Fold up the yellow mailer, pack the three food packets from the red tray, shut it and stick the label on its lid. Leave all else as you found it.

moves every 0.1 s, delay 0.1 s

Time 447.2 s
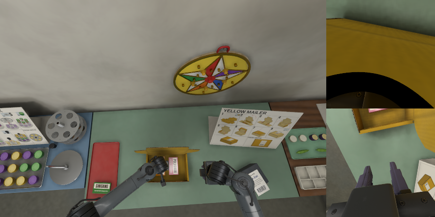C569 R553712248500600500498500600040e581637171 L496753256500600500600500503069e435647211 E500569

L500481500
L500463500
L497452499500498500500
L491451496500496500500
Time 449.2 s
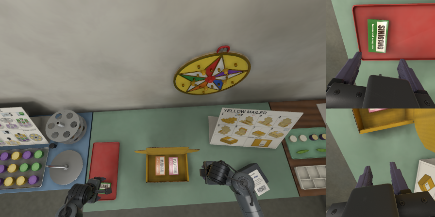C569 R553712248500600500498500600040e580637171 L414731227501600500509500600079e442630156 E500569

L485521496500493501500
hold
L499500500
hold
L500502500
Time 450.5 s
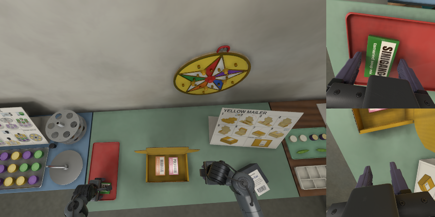C569 R553711248500600500498500600040e580637171 L411752226500600500503500600079e437636165 E500569

hold
hold
L500500500500500500493
hold
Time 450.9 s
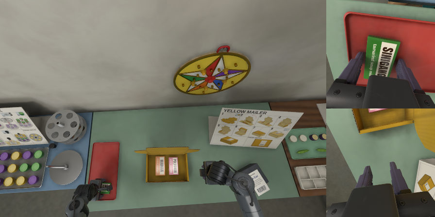C569 R553711248500600500498500600040e580637171 L411752226500600500503500600072e437636165 E500569

L500500500500500500493
hold
L500499500500500500493
hold
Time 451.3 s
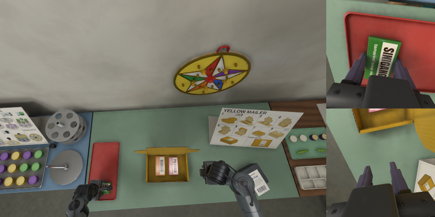C569 R553711248500600500498500600040e580637171 L411752226500600500503500600057e437636165 E500569

L500500500
L500498500
L500486500500500500493
L500473500
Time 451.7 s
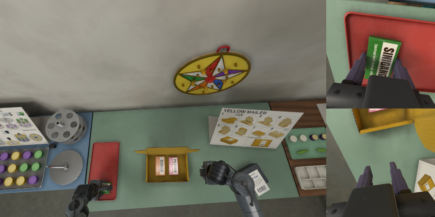C569 R553711248500600500498500600040e580637171 L411751226500600500503500600057e437636164 E500569

L500461500e509489483
L503455501500501500500e512488483
L515459505500508500500e509488484
L530469510500515500500e498490486
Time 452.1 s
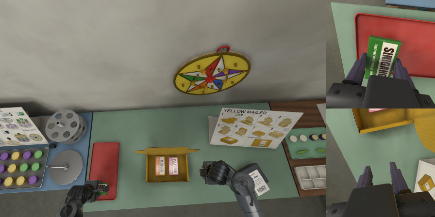C569 R553712248500600500498500600040e580637171 L412734226500600500505500600057e442630156 E500569

L541483515500521500500e480493491
L547494517500524500500e466498499
L550499518500525499500e461503509
L550500517500525499500
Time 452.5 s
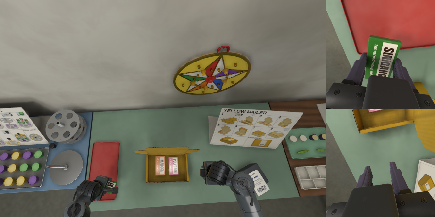C569 R553712248500600500498500600040e580637171 L431727233500600500537500593057e429629155 E500569

L550500517500526500500
L550500517500526500500
L550500517500525499500
L550500517500525499500
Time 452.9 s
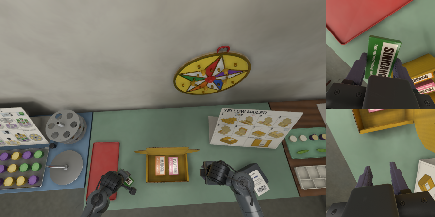C569 R553712248500600500498500600040e581637171 L450727240499600500567500575057e417633165 E500569

L550500517500525500500
L549499518499525500500
L549499518499526499500
L551499517500526499500
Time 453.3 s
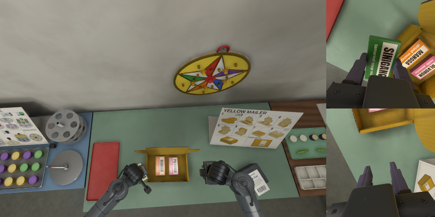C569 R553712248500600500498500600040e581637171 L474727249499600500592501539057e418643188 E500569

L550499517500525500500
L546499516500523500500
L529499510500514499500
hold
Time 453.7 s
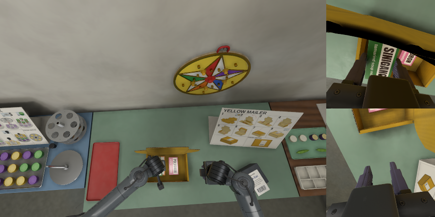C569 R553712248501600500498500600040e581637171 L493727255499600500600501507057e426646200 E500569

hold
L499500499500500500500
L501503500
L500516500
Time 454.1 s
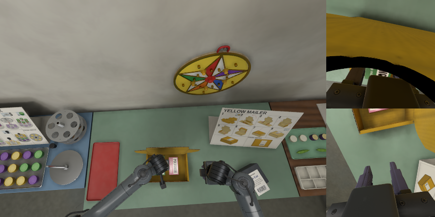C569 R553712248500600500498500600040e581637171 L496727256500600500600500503057e428647202 E500569

L499530500e504501512
L500534500
L500530501
L500520500
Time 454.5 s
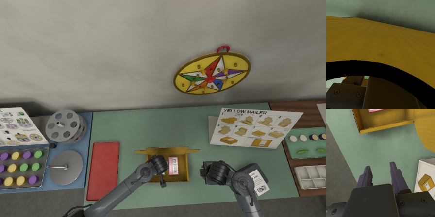C569 R553712248500600500498500600040e581637171 L496740256500600500600500503057e431647207 E500569

L499511500
L500507499
L500507499
L500507500
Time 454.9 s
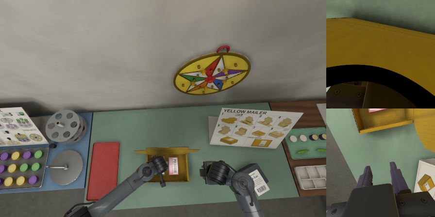C569 R553712248500600500498500600040e581637171 L495745256500600500600500503057e432647208 E500569

L500507501500500500512
L500504501
hold
hold
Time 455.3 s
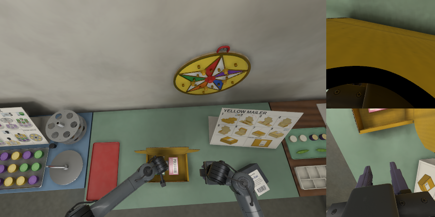C569 R553712248500600500498500600040e581637171 L495748256500600500600500503059e433647209 E500569

hold
hold
L500497499
L500481499
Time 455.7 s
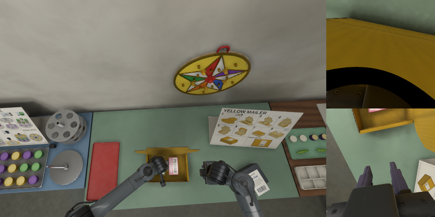C569 R553712248500600500498500600040e581637171 L495747256500600500600500503069e433647209 E500569

L499464500500501500500
L494456499500507500497
L488457497500514500500
L481468494499523500500
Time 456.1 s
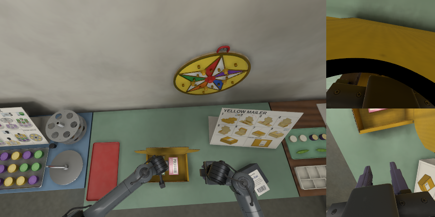C569 R553712248500600500498500600040e580637171 L494732256501600501600499495069e425646202 E500569

L476480493499529501500
L474486493500531501493
L473488494500531500500
L473489493500531500494
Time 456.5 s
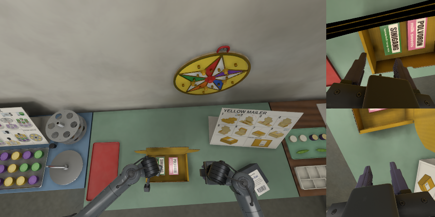C569 R553712248500600500498500600040e580637171 L485723253500600500591500459059e419645198 E500569

L474490493500531500500
L475490493499531501496e489496492
L475489493499531501493e490496493
L474489494500531500496e490495492
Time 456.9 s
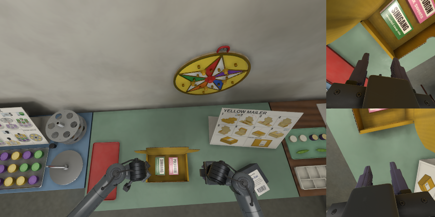C569 R553712248500600500498500600040e581637171 L473718250500600500562500422049e412642193 E500569

L474489493500531500494e490495493
L474490493500531501500
L476490494500529501500
L485494496499517500500
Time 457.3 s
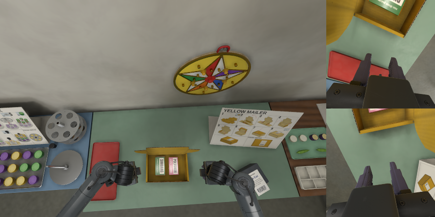C569 R553711248500600500498500600040e580637171 L460712246500600501513501401040e404638191 E500569

L496499498499505500500
hold
hold
L499500500
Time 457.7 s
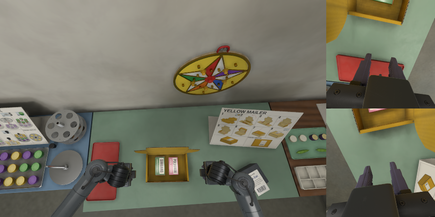C569 R553712248500600500498500600040e580637171 L458711246500600500503500400040e404638190 E500569

R500495500e501494500 L500495500e500495500
R500487500e501487500 L500487500e500487500
R500482500e502481501 L500482500e500481500
R500482500e502481501 L500482500e499481501
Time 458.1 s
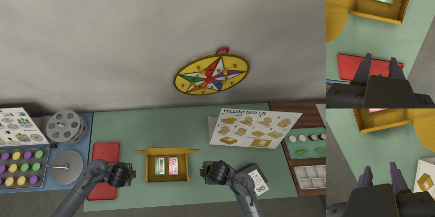C568 R553711248500600500499500600040e579637170 L458711246500600500502500400040e404638191 E500569

R500487500e501486501 L501487500e499486501
hold
hold
hold
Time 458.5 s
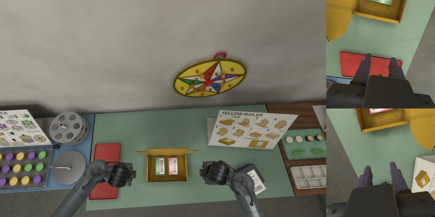C568 R549711247500600500498500600040e576636170 L454711245500600500503500400040e400638190 E500569

R500499500
hold
B498500500
B488499502
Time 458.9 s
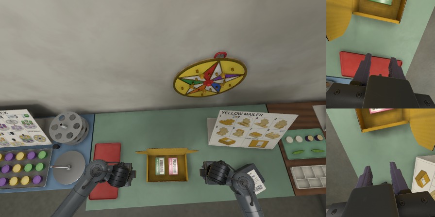C569 R549711247500600500498500600040e576636170 L454711245500600500503500400040e400638190 E500569

B472498504
B458497505
B452496505
B455496505
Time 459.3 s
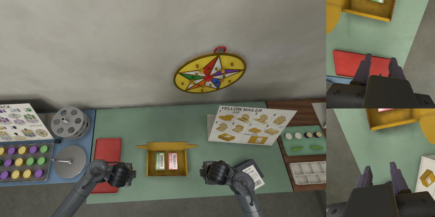C569 R555711239500600500497500600040e583637160 L460711237500600500504500400040e407638178 E500569

B464497504
B480499503
hold
hold
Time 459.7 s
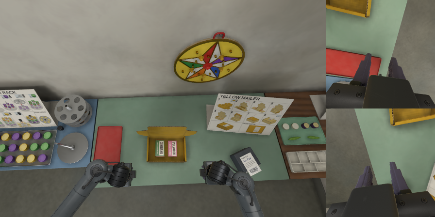C569 R553720242500600500497500600040e581645166 L459720240500600500504500400040e405647185 E500569

hold
hold
hold
hold
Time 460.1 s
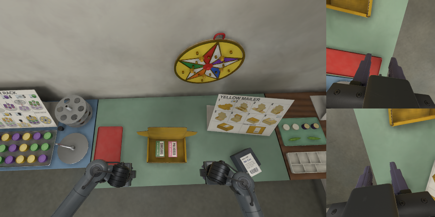C569 R552715248500600500498500600040e580640171 L457715246500600500503500400040e404642191 E500569

hold
R497498510 L502498511
R495496520 L505496523e540515503
R494495526 L507495528e562516490
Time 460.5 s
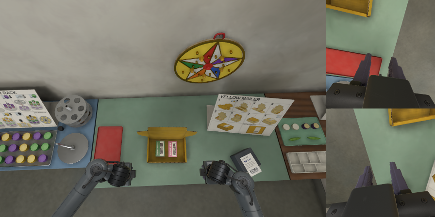C569 R551715252500600500498500600040e573644175 L457715251500600500502500400040e411646193 E500569

R494495526 L507496527500501500500e569513489
R492494533500501500500 L508495532e567510503
R489492544 L509491545500501501500e554506519
R488491548500501500500 L510490550e536503528
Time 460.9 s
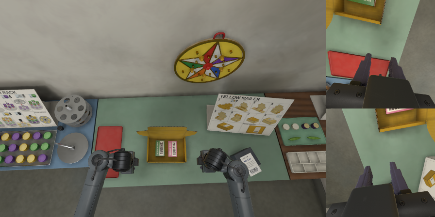C569 R549717260500600500498500600040e562653182 L462717258501600500502500400040e442655188 E500569

R489492547 L510491549500501501500e518503533
R490494547 L508493549e507502538
R493496548 L506495551
R496500548500500500500 L504499552
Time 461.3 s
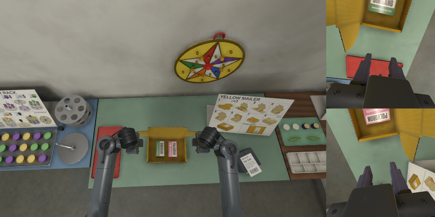C569 R545714281500600499499501600040e556656202 L466714280500600499501499400040e447655205 E500569

R499502543 L501502546
R500502525 L500502526
R500501507 L500501507
hold
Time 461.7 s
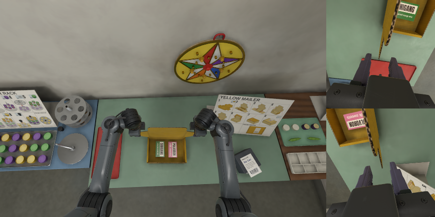C568 R543709301500600499499501600040e557650218 L466709300499600499501499400040e443649222 E500569

hold
hold
R500502499500500500490 L500501500500501500490
R500510500499500500500 L500510500499501500500
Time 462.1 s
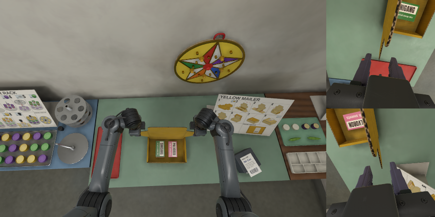C568 R542711302500600499500501600040e556651219 L466711302500600499500499400040e442650224 E500569

R500518501499499500500 L500518501
R500521502499499500500 L500521502499500500500
R501521501499499500500 L500521500499500499500
R501513501 L500513500499500499500
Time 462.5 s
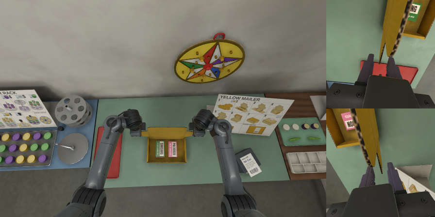C568 R542718302500600497499503600030e563650222 L466718302499600498499498400030e434650228 E500569

L500504500
hold
R500499500500500500470 L500500500500500500470
L500500500
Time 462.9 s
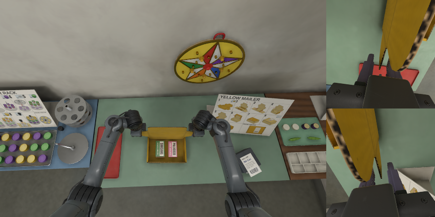C568 R543720302500600497498503600030e564650223 L466721302500600497499497400030e434649228 E500569

hold
hold
hold
hold
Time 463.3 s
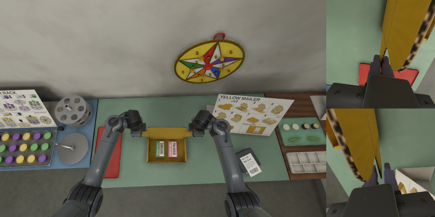C568 R543720302500600497498503600003e564650223 L466721302500600497499497400002e434649228 E500569

hold
hold
R500500500500501500500 L500500499500499500500
R499500496501507500500 L500500496501493500500
R499500492502514500500 L500500493502486500500
